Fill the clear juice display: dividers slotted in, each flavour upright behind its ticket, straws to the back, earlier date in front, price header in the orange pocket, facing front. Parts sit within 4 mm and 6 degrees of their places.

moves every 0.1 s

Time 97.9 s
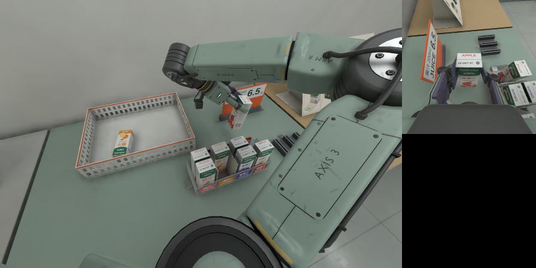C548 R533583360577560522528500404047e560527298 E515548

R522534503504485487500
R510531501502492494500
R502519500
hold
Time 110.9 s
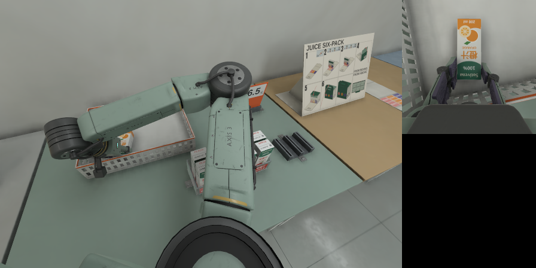C548 R426616335495587549599500511047e514552334 E515548

R500472500
R500460500e505485495
R502457500
R505455502499502500500
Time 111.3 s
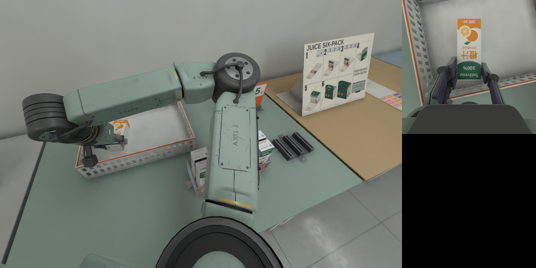C548 R427599335494587549599500511047e516546332 E515548

R510455502497503500500
R518458504494505500500
R527460506491508499500
R537467508487512499500e526499493
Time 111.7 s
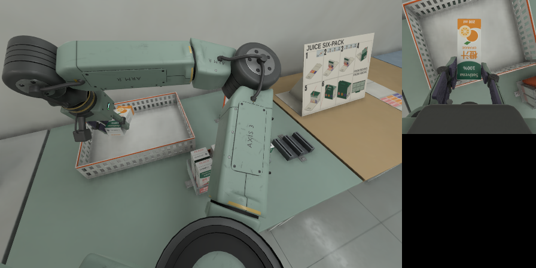C548 R435582337499592539600500502047e523540328 E515548

R544476509484514500500
R551487510482516501500
R555493511481517502500e545501482
R557498511480518503500e547503479
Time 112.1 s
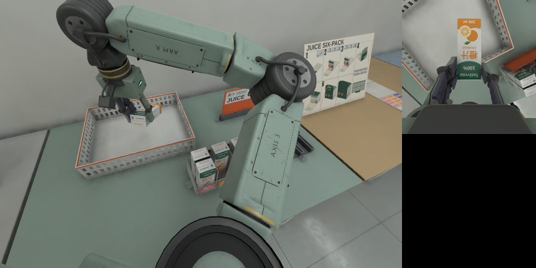C548 R456577341502599513598500479047e538543324 E515548

R557499511480518505500e546503475
R557501511481518506500e545506473
R557500511481518507500e541508473
R557500511481518508500e538505471
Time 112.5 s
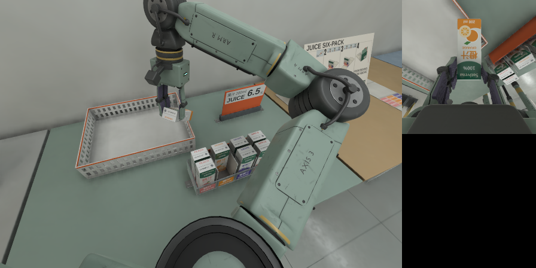C548 R480577346492599485589501455047e557546314 E515548

R556500512482518510500e534508472
R555499512483518511500e530507472
R556499512484518512500e526507473
R556499512485518513500e523509476
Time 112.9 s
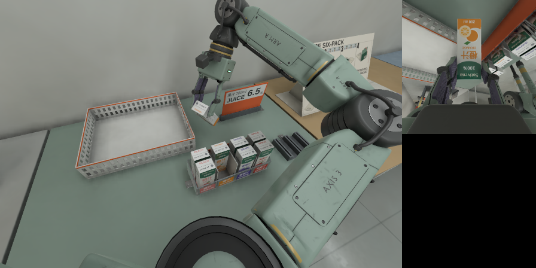C548 R503577351469589467574501433047e570549302 E515548

R555499512485517513500e518507479
R555499512486517514500e516510481
R555499513488518516500e515516485
R555499512489518517500e513517487
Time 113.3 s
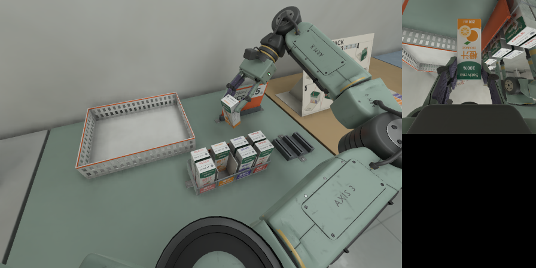C548 R526577356441572462555501416047e578554294 E515548

R551501512489517517500e509513490
R532507507491516517500e511519487
R507515502493515515500e514525482
R479521495496509510500e513523482
